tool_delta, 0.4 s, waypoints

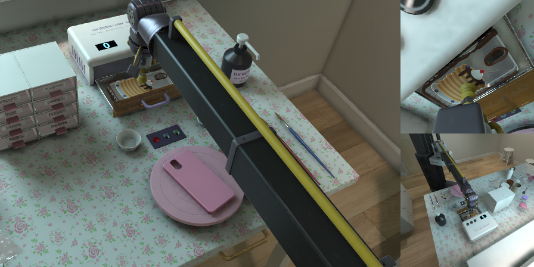R -33 817 878, 0 100 0, 100 0 7, 40. Camera 856, 10 75 66, 99 -14 0

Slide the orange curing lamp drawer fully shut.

R461520465500500499500
